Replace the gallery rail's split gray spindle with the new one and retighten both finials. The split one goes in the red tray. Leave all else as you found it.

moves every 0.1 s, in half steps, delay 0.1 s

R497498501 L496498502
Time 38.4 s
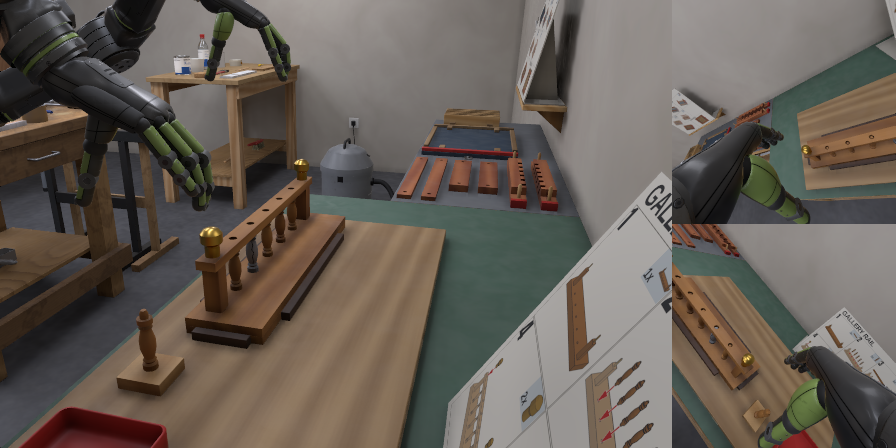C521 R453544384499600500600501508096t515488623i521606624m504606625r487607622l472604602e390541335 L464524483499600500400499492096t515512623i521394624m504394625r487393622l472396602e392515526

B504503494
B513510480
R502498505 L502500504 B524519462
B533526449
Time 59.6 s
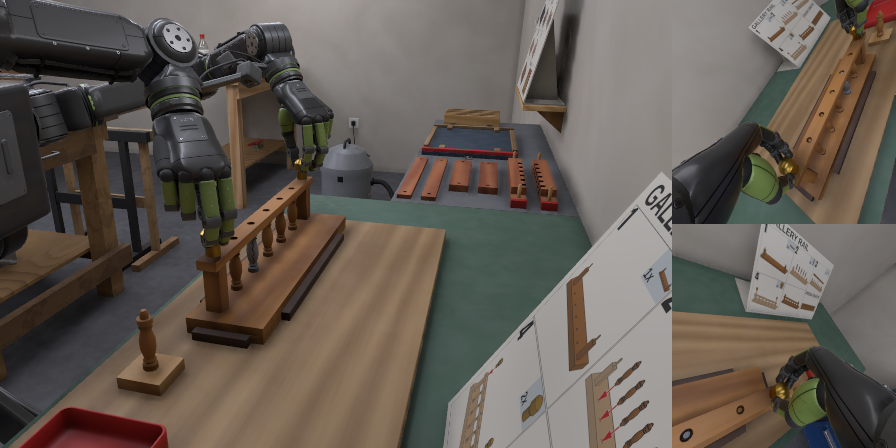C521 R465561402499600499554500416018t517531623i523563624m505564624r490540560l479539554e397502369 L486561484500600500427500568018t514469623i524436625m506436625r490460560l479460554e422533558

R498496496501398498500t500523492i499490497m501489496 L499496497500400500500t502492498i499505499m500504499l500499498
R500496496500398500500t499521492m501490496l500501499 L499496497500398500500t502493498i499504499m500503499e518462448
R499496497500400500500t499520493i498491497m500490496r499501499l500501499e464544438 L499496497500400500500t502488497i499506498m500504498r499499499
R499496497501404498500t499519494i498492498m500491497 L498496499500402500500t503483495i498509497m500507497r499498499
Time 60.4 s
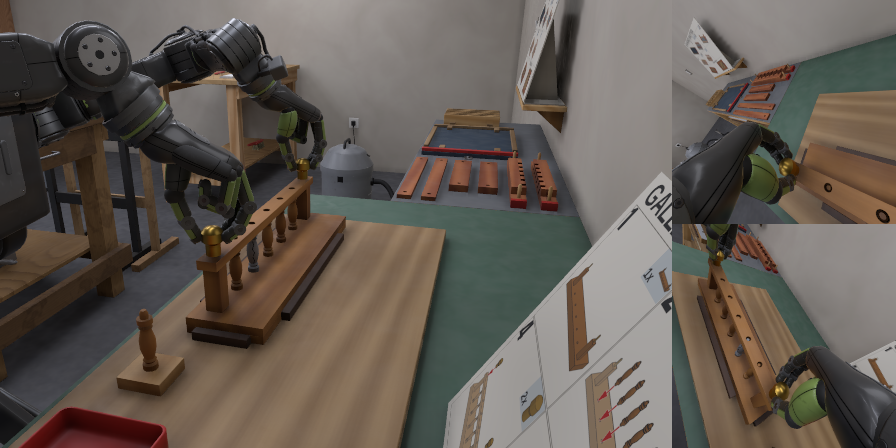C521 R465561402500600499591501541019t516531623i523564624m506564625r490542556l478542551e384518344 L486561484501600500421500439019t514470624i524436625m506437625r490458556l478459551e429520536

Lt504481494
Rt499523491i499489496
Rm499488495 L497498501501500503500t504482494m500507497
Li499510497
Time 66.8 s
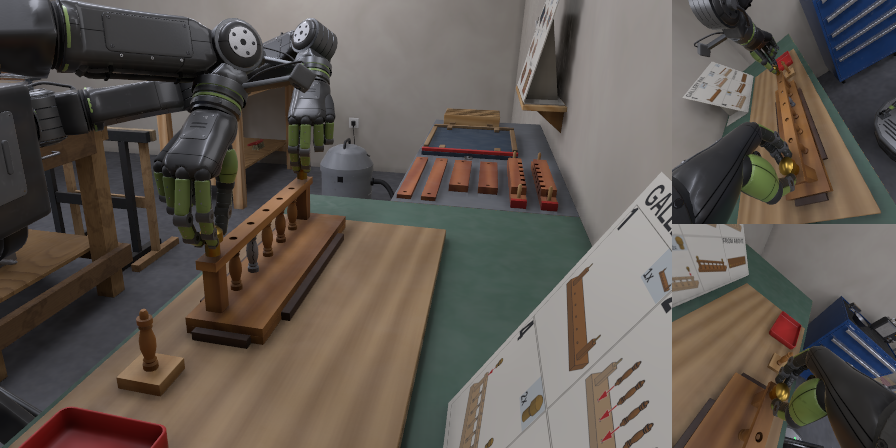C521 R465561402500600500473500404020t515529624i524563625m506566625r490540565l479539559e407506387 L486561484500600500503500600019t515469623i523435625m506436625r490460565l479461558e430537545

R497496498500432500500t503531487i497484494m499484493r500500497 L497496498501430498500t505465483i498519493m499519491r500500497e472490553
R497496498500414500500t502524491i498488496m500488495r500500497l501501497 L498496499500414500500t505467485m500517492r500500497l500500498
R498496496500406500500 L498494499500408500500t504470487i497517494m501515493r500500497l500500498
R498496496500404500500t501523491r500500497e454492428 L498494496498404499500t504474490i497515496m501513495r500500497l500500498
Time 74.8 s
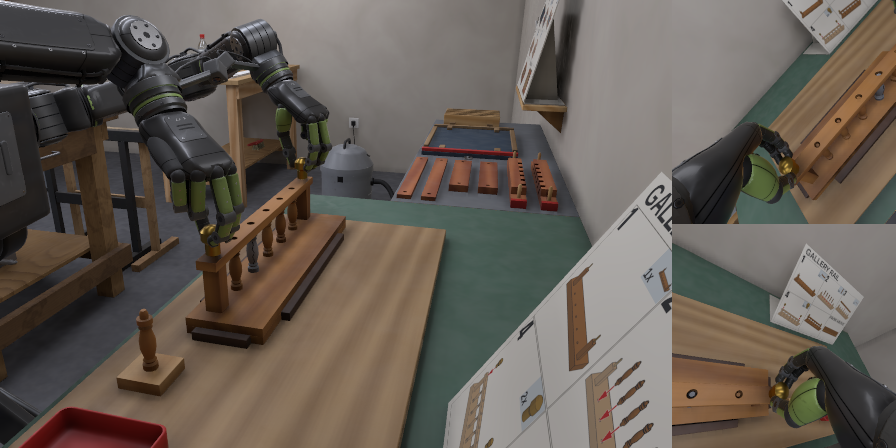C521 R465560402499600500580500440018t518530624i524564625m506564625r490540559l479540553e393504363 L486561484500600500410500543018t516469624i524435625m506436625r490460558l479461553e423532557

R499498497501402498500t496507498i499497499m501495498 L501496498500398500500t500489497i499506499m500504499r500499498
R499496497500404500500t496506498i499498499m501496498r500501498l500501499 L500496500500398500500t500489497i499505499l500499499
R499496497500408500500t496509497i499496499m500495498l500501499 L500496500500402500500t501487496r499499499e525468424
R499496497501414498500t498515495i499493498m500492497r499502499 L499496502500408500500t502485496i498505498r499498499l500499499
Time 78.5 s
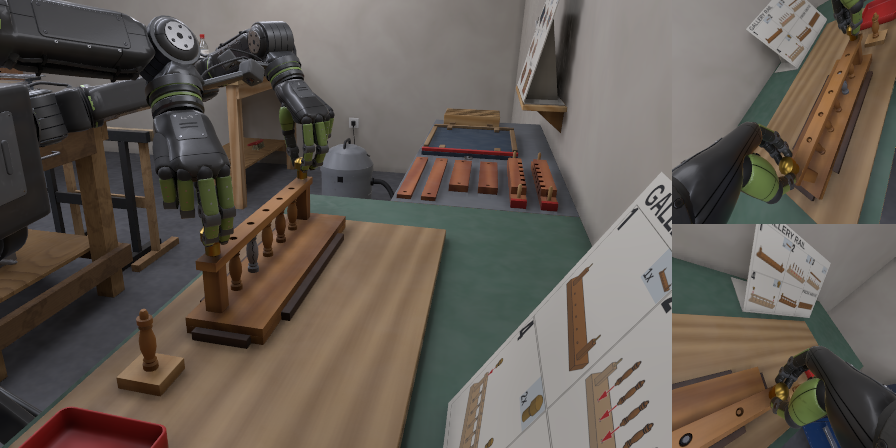C521 R465560402500600499552500415018t517530624i524563625m506564625r490540559l479539554e397502370 L486561485499600500428500570018t515469623i524435625m505437625r490460559l479460554e423534558

R499496497501396498500t498513496l500501498 L499494497500396500500t502478492m501510496r500499498l500499498
R497498498500396500500t498513496r500501498 L499496497500396500500
R497498498500398500500t498512496m500494497l500501499 L501496498498398499500t502479492i498511497m500509496r500499499l500499499e523464435
R499496497501402498500t497511497i499494498r499501499 L500494500500404500500t502480493i498509498
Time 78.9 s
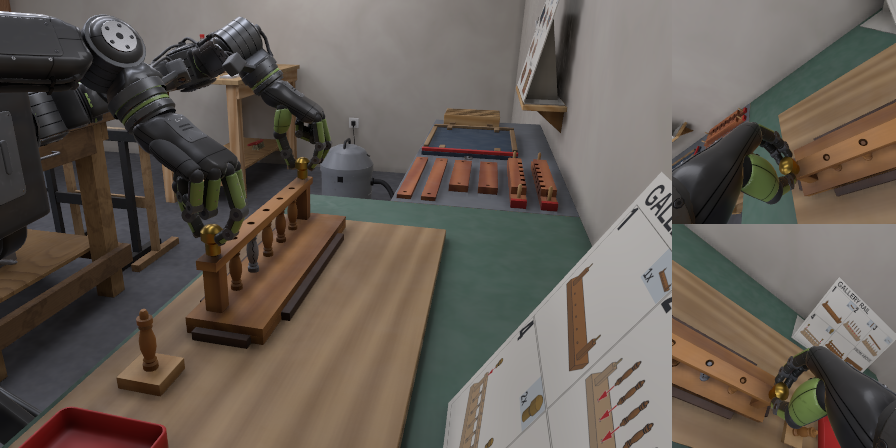C521 R465560402499600499597500476019t516530624i524563625m506564625r490541557l479540552e387508353 L486561484499600500400499500018t515469624i524435625m506437624r490459557l478459552e425526551

R499496497503410499500t498512497i498493498m500493497r499502499l500501499 L500494500500410500500t502480493m500508497r499499499
R499496497503424499500t498516495i498491497m500491496 L500496500500422500500t502481493m500507497r499499499e515474428
R498498499501448498500t499518494i498490497m500490496 L499496502500448500500t502482494i498508497e505468447
R498498499500476500500t499511497i499494498m500494498 L498496503502476501500t502489497i499505499m500504499r500499500e498474471
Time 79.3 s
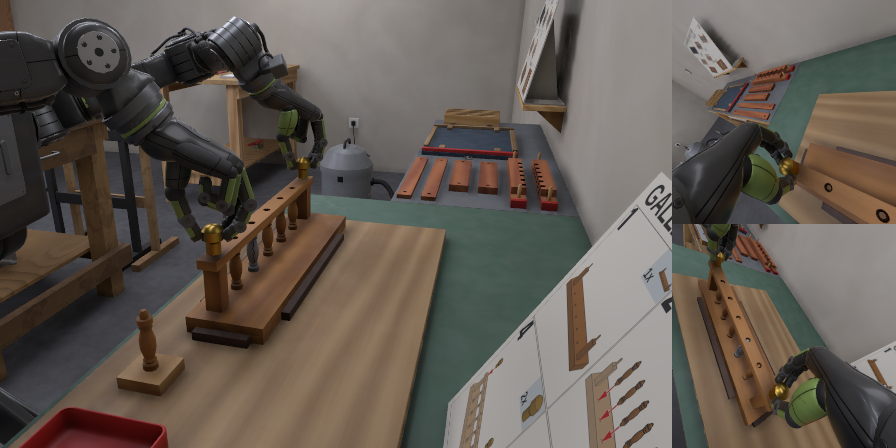C521 R465560402500600500591500541019t516530624i524563625m506564625r490543556l478542551e384519344 L486561484500600499421500438019t514470624i524435625m506437624r490458556l478458551e429520536

R498498499500502500500t500502500i500499500m500499500r500499500 L498496503500500500500t500498500i500501500m500501500r501500500
R498498499500528500500t500498500i500502500m500502500 L498496503500526500500t500501500i500498500m500498500
R498498499502558501500t500496500i500504500m500504500 L498498503499556502500t500503500i500496500m500496500r500501500
R499498502502580501500t500496500i500504500m500504500 L499498502501578503500t500503500i500495500m500496500
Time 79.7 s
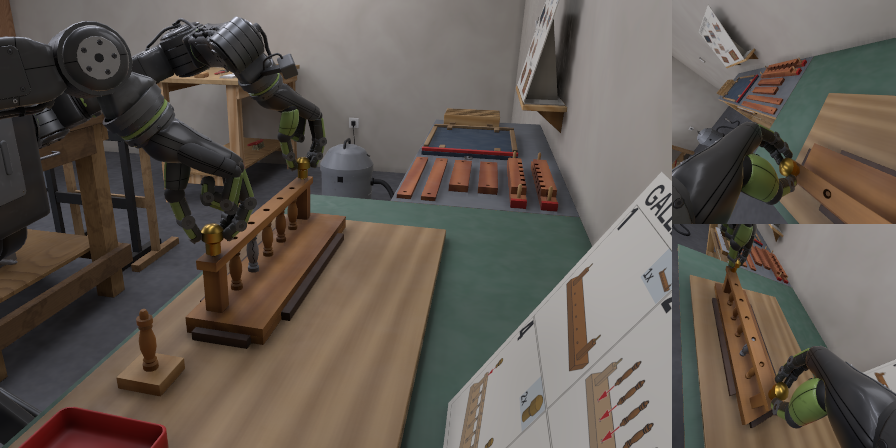C521 R465560402500600499590500543022t516528624i525565625m506566626r490542556l478542551e384519344 L486560484501600500422501437022t514472624i524435625m506436625r490458556l478458551e428517535

R500498504500590500500t500497500m500503500e516446541 L499500502502590501500i500497500m500497500e477520572
R500498504499596502500i500502500r500499502l500499501 L498500503500598500500t500501500
R499498502499600502500i499501500r500497503l501498505 L496498502499600502500
R499498502500602500500t499499500i499501500r500499506l500499504e545458579 L497500501499602502500t500501500m500499500r500501502l500501502
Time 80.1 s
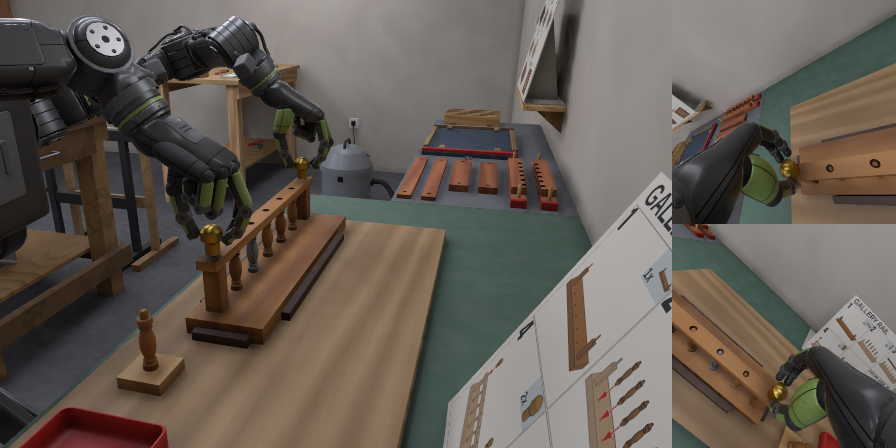C521 R465560401500600500598500478029t516525624i525569625m506569625r490542556l478541551e387509352 L486560484500600501400500497029t514475624i524431625m506432625r490459556l478458551e424521550

R500498500500600500500r500499504l501498504 L498500499500600500500r500501506l500501503
R497498501500596500500r500500503l501499504 L497500501498596499500m500499500l501502505
R497500501499594502500r500500502l501499504 L498500499497592501500l500501503
R497500501501594503500r500500502l500501503e546500581 L498498499499592502500r500500502l500500503
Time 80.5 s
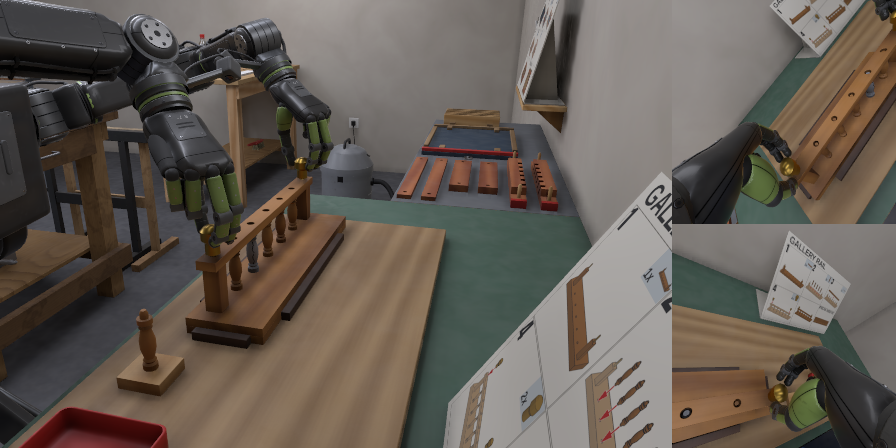C521 R465560402501600500557500418030t515524624i524569625m506569625r490540561l478539556e396502368 L486560484500600501425499566030t514476624i524431625m506431625r490460561l478459554e422530558

R497500501501592503500t500504500i500495500m500495500r500500504l500500502 L498498499500592500500t501495500i500504500m501504500r500500504l501501504
R498500499500588500500 L497498498500588500500
R497500498500572500500i500495500m500495500 L498498496500574500500i500504500
R497500498500546500500t500503500m500499500 L498498496500548500500t500497500i500501500m500501500
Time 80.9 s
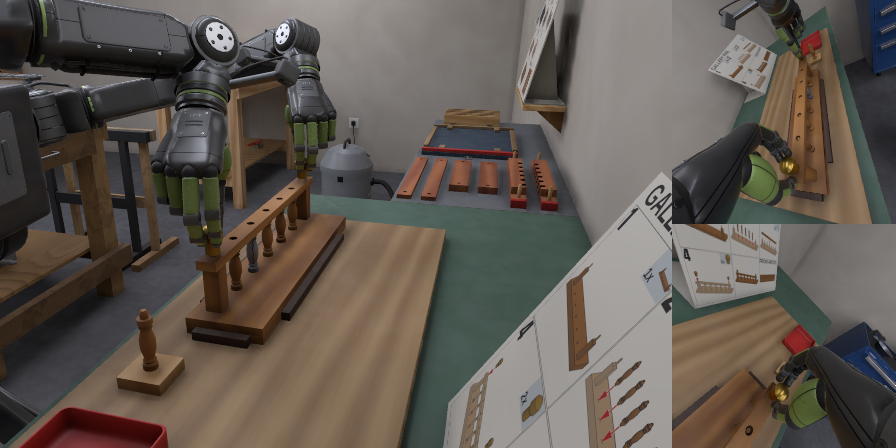C521 R465560402500600500490500400024t515527624i524566625m506566625r490540565l478539559e405504383 L486560485500600500483500599025t515473624i524432625m507433625r490460565l479461559e428535550

R496498500500520500500t501514496i499493498m500493497r500500499l501501499 L496498500501520498500t501483494i499508497m499507497r500500498l500500498
R496498500500496500500t503528490i498486495m499486494r500500497l501500497 L496496500501496498500t504467486i498516495m499514494r500500497
R496498500500470500500t503528489m499485493 L496496500500470500500t505461480i497520492m499518491l500500497
R497496498500440500500t503526490i498486495m499486494r500500497l501500497 L497496498500442500500t505464482i497519493r500500497l501500497
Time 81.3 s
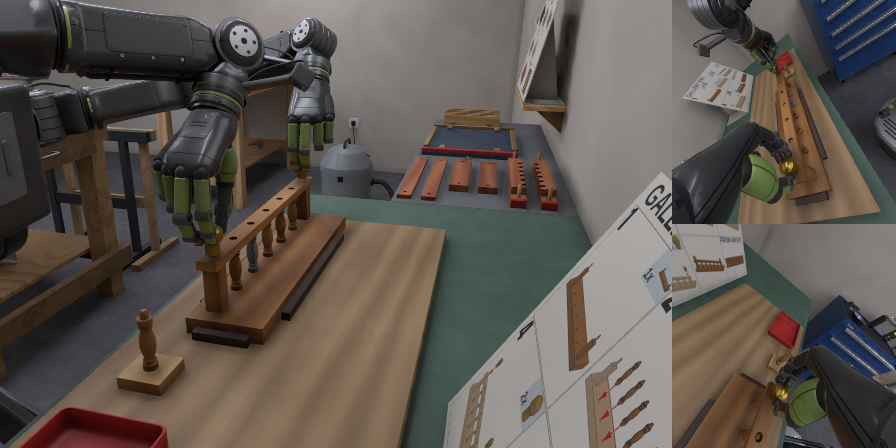C521 R465560402500600500472500404019t515529624i524563625m506564625r490540565l479539558e407506387 L486561485500600500503500600019t515469623i524434625m506435624r490460564l479461558e430536545

R497496498500420500500t502525491r500500497l501500497 L497496498500420500500i497520493m499519492r500500497
R497496498500408500500t501521493i498489497m500489496e460480441 L497496498500408500500t505466484m499517492l501499498
R497496498500404500500t500521493r500500497l500500498 L499496497500404500500t504470487i497517495m499515494r500500497l500500498
R498496496500402500500t499521493r500501497l500500498 L499496497498404499500t504475490i497514496m500512495l500500498
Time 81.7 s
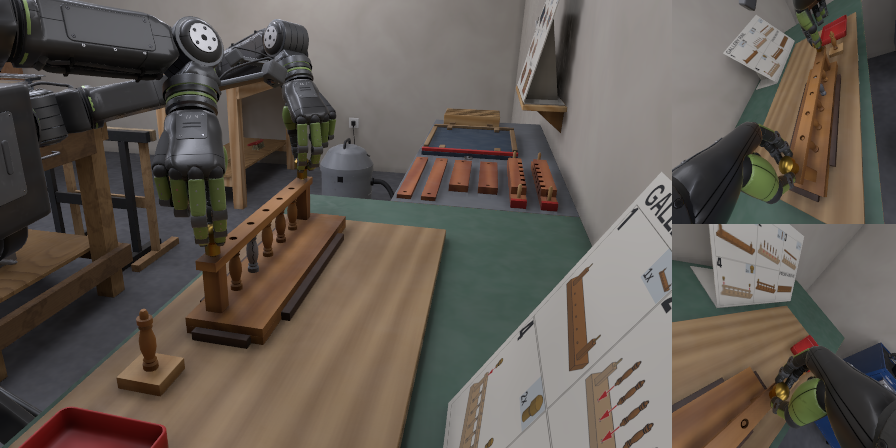C521 R465560402500600500527500404018t517530624i524563625m505563625r490540561l479539555e401502376 L486561485499600500450499586017t515468623i525435625m506436624r490460561l479461555e424534556

R498496496500402500500t498518494i498489496m501490496 L499496497498402499500t503481493i497511497m501508497r500499497l500500498e492464498
R498496496500400500500t498515495i499492497m501492497r500501498l500501498 L499496497500400500500t502485495i497509497m501506498l500499498
R499496497501398498500t497512497i499494498m501494498r500501498 L499496497500400500500t501490497i498506498m500504499r500499498
R499496497501400498500t497511497e458544428 L499496497500400500500t501490497m500503499r499499498l500499499e522462441
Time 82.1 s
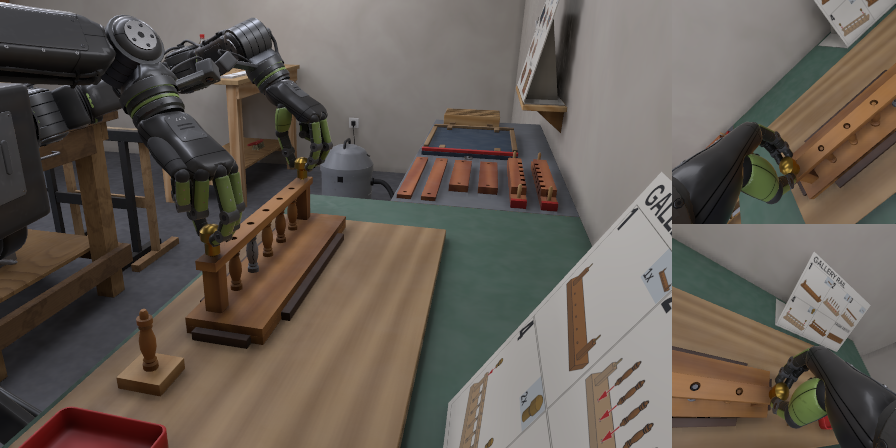C521 R465560402499600499585500448018t517530624i524563625m506564625r490540558l479539553e391505359 L486561485500600500405500530018t515469624i524435625m506437624r490459558l479460553e422527556

R499496497501402498500t497511497m500495498r500501499l500501499 L501496498500400500500t502487496i498507498m500504498l500499499
R499496497500406500500t497511497i499495499r499501499 L500496500500404500500t503480493i498510497m500507497r499499499
R499496497500412500500l500501499 L500496500502412501500t504476492i498511497m500509497r500498499
R499496497503434499500t498512497i499494498m500493497r499501499 L499496502502432501500t504473490i498513496m500510496e516484435
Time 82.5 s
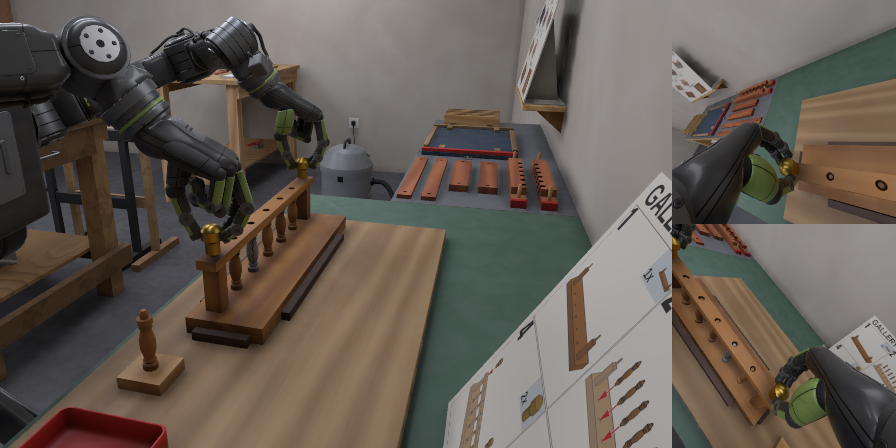C521 R465560402499600499598501519019t516529624i524563625m506564626r490542557l478541551e384515346 L486561484500600499409500458019t514470624i524435625m506437624r490458556l478459551e427521542

R499498497503460499500t498511497r500501499l500501500 L499496502502458501500
R498498499501480498500 L498498503500480500500t504474491i498512496e501488478
L498498503499492502500t504476492i498511497m500508497
Rt498512496i498493498m500492497r500501500 Lt504478493i498510497
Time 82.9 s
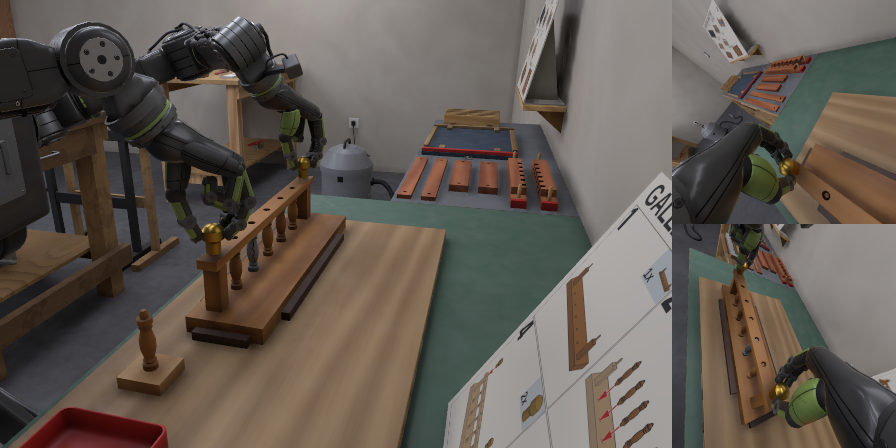C521 R465560402500600500586500551019t515530624i524563625m506565626r490542556l478542551e384521344 L486560484501600500429500430018t514470624i524436625m506437624r490457556l478459551e429518533

Lt504480493i498509497m500507497
Rt499511497 Lt504484495i499508498m500505498
R501498498501510503500t499505499i500497499m500497499 L499498502502508501500t501492498i499504499m500502499
R501498498501522503500t500499500i501500500m500501500r500499500 L499498502502520501500t499500500i500499500m500499500
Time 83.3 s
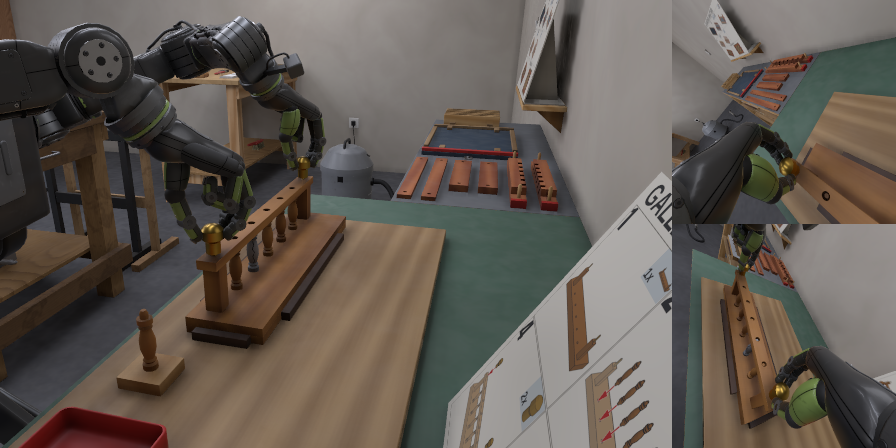C521 R465560402501600500585500553019t515530624i524563625m506565626r490543556l478542551e384521343 L486560484500600500430500429019t514470624i524435625m506437624r490457556l478459551e429518533

R498498499500546500500t500498500i500503500m500503500 L499498502499544502500t499502500i500497500m500497500
R498498499500572500500t500496500i500505500m500505500e498456520 L499498502499572502500t499504500i500495500m500495500
R499498502500588500500t500497500 L498498503500590500500i500496500
R498498503500596500500 L497498505500596500500i500498500e475526576
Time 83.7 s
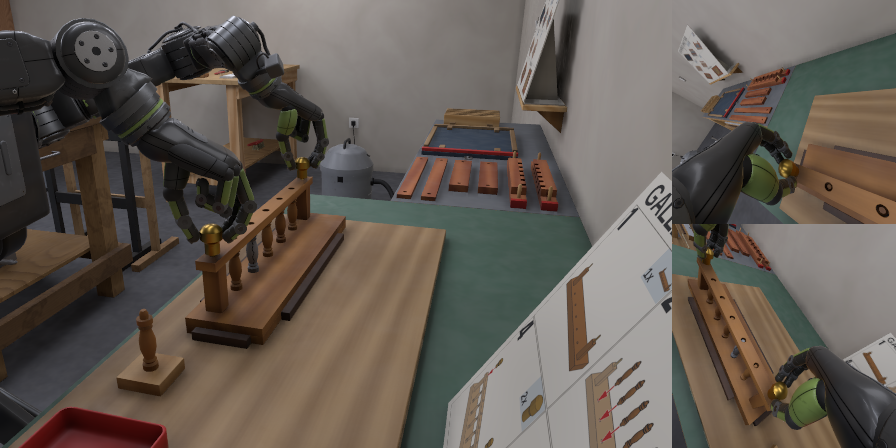C521 R465560401500600500598500522025t515527624i524567625m506567626r490542556l478542551e384516345 L486560484500600500410500456025t514474624i524433625m506434625r490457556l478459551e427519541

R500498504500600500500i500501500r500499502l500499501 L495500504502598501500
R501498503500600500500t500499500i499501500r500499504l501498505 L497500501500600500500t501501500r500502504l500500502
R500500500499600502500l500499503e547462584 L499500502499600502500m500499500l500501503
R498500499499600502500r500499506l501499505 L499500502499598502500r500502507l501502506
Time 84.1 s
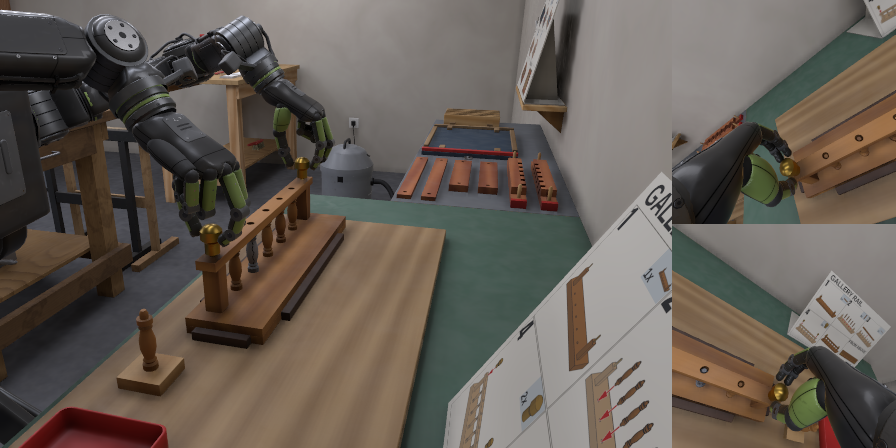C521 R465560402500600500587500450030t515525624i524569625m506570626r490541558l478541553e390506358 L486560484500600501404500528029t514475624i524431625m506432625r490457556l478459551e422526555

R497498501499598502500l501499504 L498498499500598500500r500500504
R497500501501596503500r500499505 L498498499500596500500r500500504l500500503
R497500501502596501500r500500502l500499502 L497498498500594500500r500500502l500500502
R497500498500596500500t500504500i500496500m500494499r500500502l500500502 L497500498500596500500t501495500i500504500m500504500r500501503l500500503
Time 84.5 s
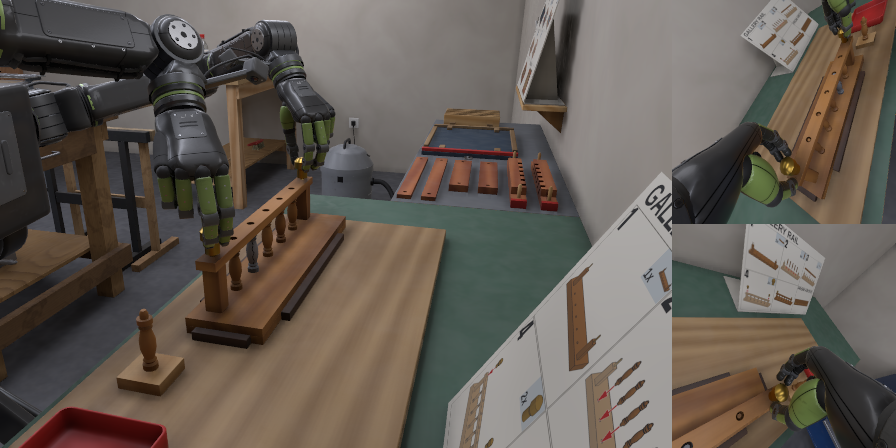C521 R465560402500600500530500405031t515524624i524569625m506570626r490540564l479539558e400502375 L486560485500600501448499585030t514476624i524431625m506431625r490459563l479461557e424533556

R497500498499596502500l500500501e541526569 L497498498500598500500
R497500498501582503500i500496500e532520562 L498498496500584500500i500505500m500504501
R497498501500552500500t500504500i500497500m500497500e516508544 L497498498500556500500t500501500i500501500m500499500
Rt502517495i499492498m500492497r500500499l500500499 Lt501488496i499506498m500505498r500500499l500500499
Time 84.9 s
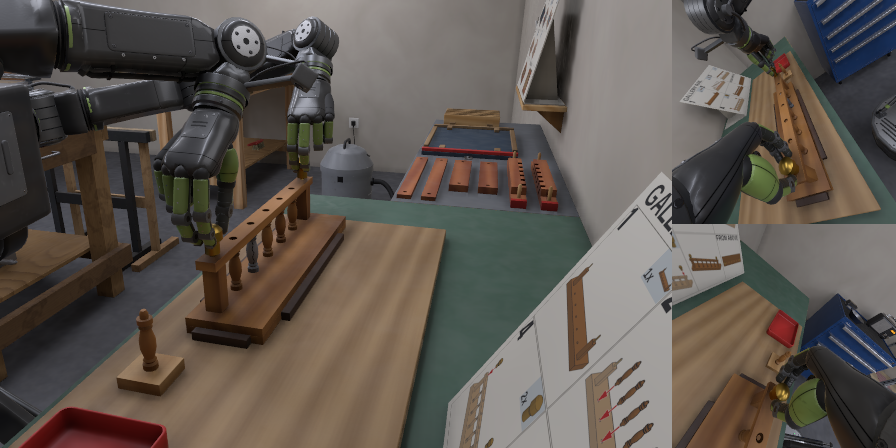C521 R465560402500600500462500408024t515527624i524566625m506566625r490540566l479539560e408506389 L486561484500600500514500599023t515472624i524433625m506434625r490460566l479461560e431536542

R496498500500492500500t504534486i498484494m499483492r500500497l501500497e495494504 L496496500501492498500t503471489i498514495m500513494r500500497l500500497
R496498500500460500500t506542478i497479491m499477488e483480486 L497496501501460498500t504467486i498516494m500515493l501500497
R497496498500428500500t504536483i497483493m499481491r500500497 L497496501500426500500t504470488m499513494r500500497
R497496498500408500500t502530487i498485495m498482493r500500497l501501497 L498496499500406500500t504470487i497517494m499515494r500500497l501499498
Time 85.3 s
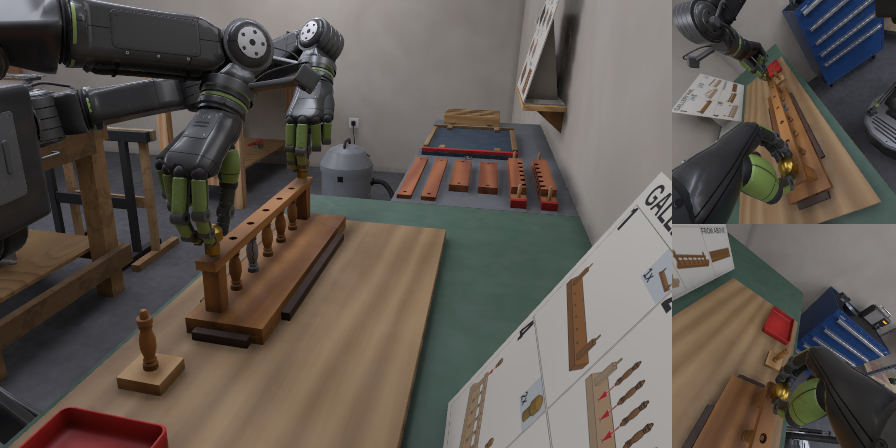C521 R465560402500600499466499406018t516531624i524563624m508565625r490540563l479539557e407504390 L486561484500600500511500599018t515469623i524435625m507435624r490460563l479461558e431536543

R497496498500402500500t501524491i498490497m495487495 L498496499500400500500t504468486i497518494m499516493l501500498
R498496496500400500500t500521492i498491497m497488495r500500497e453482429 L498494499498400499500t505468485r500500497l500500498
R498496496501402498500t499518494i498492498m498489496r500500497l500500498 L498494499498402499500t504470487i497517494m500514494r500500497l500500498
R498496496501404498500t499514496i499494498m499492497l500500498 L499496497498404499500t504474489i496515495m500512495l500500498
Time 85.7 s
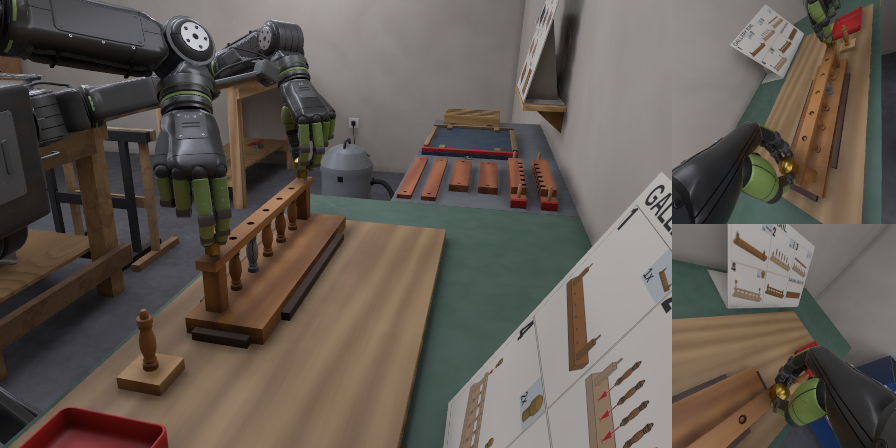C521 R465560402499600500537500407018t517530624i524563625m506565625r490540560l479540554e398498376 L486561485499600500442499581017t515468623i525435625m506436624r490460561l479460555e424534556

R498496496500404500500t498512496i499495498m500492497r500501497l500500498 L499496497498404499500t503478492i496513496m500511496r500499497l500499498
R498496496500402500500t498511497i499495499l500501498 L499496497500402500500t503482494i497510497m499508497l500499498e509460468
R498496496500400500500t498513496e458540421 L501496498500400500500t502483495i498509498m499507498l500499498
R498498496501400498500t499519494i499492498m500490496r499501499 L499496497500400500500t502485495i498509497m500506498r499499499
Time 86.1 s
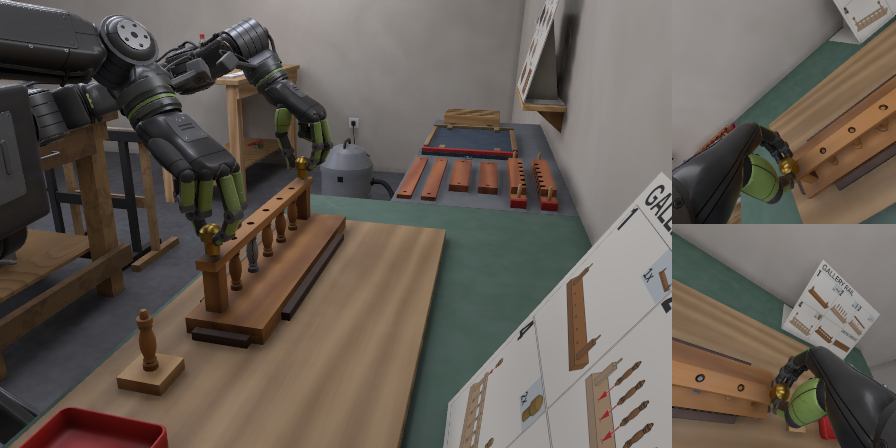C521 R465560402499600500590501456019t516529624i523563625m506564625r490541557l479540552e388503359 L486561485499600499402500522018t516469624i524435625m506436624r490459557l479459553e423527555

R499498497501404498500t499521493i499491497m500489495l500501499 L500496500500402500500m500505498l500499499
R499498497501408498500m500488495r499502499 L500496500502406501500t501485495i498508497r499498499
R499496497501422498500t499519494e503562470 L500498500502420501500t502482494i498509497m500506497e520478424
R502498497501446498500i499492498 L500498500502444501500t502477492i498511497m500508497e506472446
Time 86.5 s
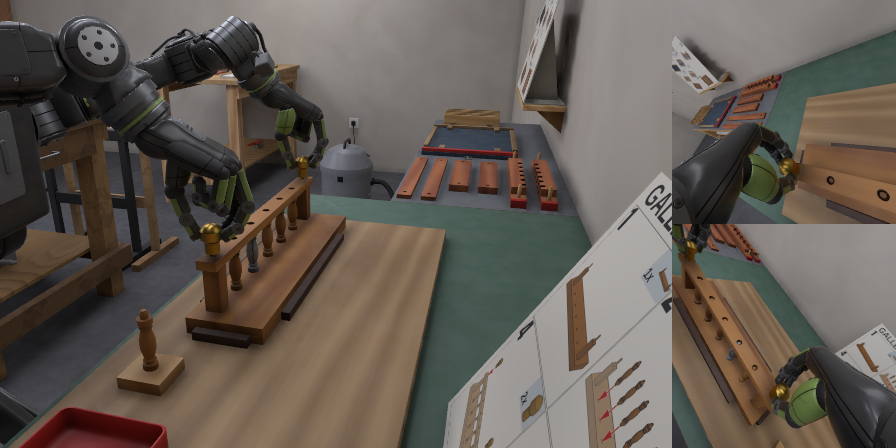C521 R465560402500600499596500528019t516530624i524562625m506565625r490542556l478542551e383514346 L486560484500600499413500451019t515470624i524436625m506437624r490458556l478458551e428521540

R501498498500470500500i499493498m499488496 L498496503500468500500t504474490i498513496m500510496
R500494500t499518494m499489496 L498494503t504473490
R500490500t499517495i499494498e505510498 L498492503t504474490e498490492
R498486499500500500500t499515496m500490496 L499488502t503475491m500509496e495484493
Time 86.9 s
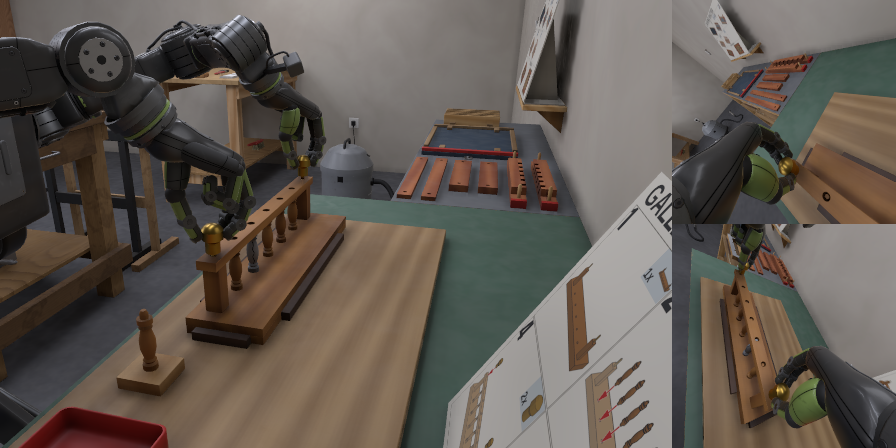C521 R465560402500600499585500553019t516530624i524562625m506565626r490543556l478542551e384520344 L486560484501600499430500429018t515469624i524436625m505437624r490457556l478458551e429518533

R498488499t498509498i499497499m500492497 L499486502t503477492i498512496e495484493
R500488500 L499490502t503479493m501508497e494484494
R499490502t499509498i500499500m500493497 L496492500t502485495i498508497m501505498e496488495
Re504506500 L495494502t502488497i498507498m501504499
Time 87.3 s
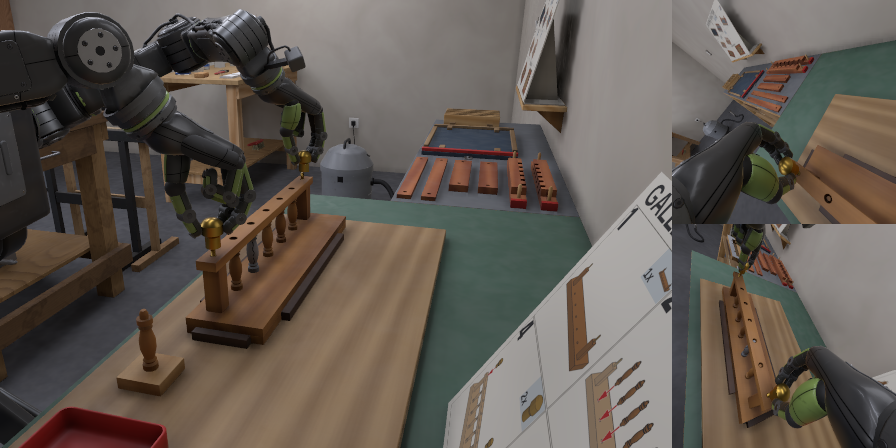C521 R465558401500600500585500553020t514529624i524562625m506565626r490543556l478542551e385521344 L486558484500600500430500429018t515469624i524436625m505437624r490457556l478458551e428514532

Rt500509498
L499496502t502487496i498508498m500505498
Lt502486496i498509498
Rt501508498
